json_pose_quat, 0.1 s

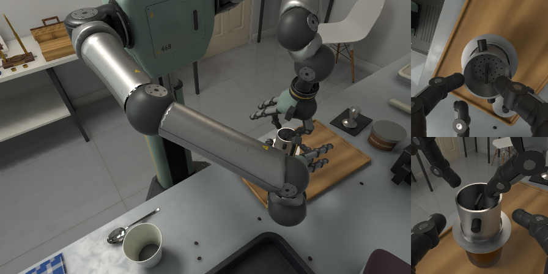R 554 37 146, -56 79 -26, 82 58 1, 70, tips 0 -45 145, 23 102 129, 0 42 146, -23 102 129. L 525 69 171, -18 13 -98, 96 25 -14, 30, tips 0 25 145, 23 -97 134, 0 -23 147, -23 -98 133. Base. Camera 793 -413 661, -57 42 -71, 63 77 -5
{"right": {"position": [0.554, 0.037, 0.146], "rotation": [0.538, -0.364, -0.707, -0.281], "gripper": 0.070, "thumb": [0.000, -0.045, 0.145], "index": [0.023, 0.102, 0.129], "middle": [0.000, 0.042, 0.146], "ring": [-0.023, 0.102, 0.129]}, "left": {"position": [0.525, 0.069, 0.171], "rotation": [0.110, -0.612, -0.783, 0.002], "gripper": 0.030, "thumb": [0.000, 0.025, 0.145], "index": [0.023, -0.097, 0.134], "middle": [0.000, -0.023, 0.147], "ring": [-0.023, -0.098, 0.133]}, "base": [0.000, 0.000, 0.000]}

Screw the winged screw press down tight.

{"right": {"position": [0.546, 0.048, 0.142], "rotation": [0.541, -0.366, -0.705, -0.277], "gripper": 0.056, "thumb": [0.000, -0.042, 0.145], "index": [0.023, 0.100, 0.131], "middle": [0.000, 0.036, 0.146], "ring": [-0.023, 0.100, 0.131]}, "left": {"position": [0.518, 0.068, 0.179], "rotation": [0.088, -0.610, -0.788, 0.006], "gripper": 0.052, "thumb": [0.000, 0.038, 0.145], "index": [0.023, -0.101, 0.130], "middle": [0.000, -0.035, 0.147], "ring": [-0.023, -0.102, 0.130]}}
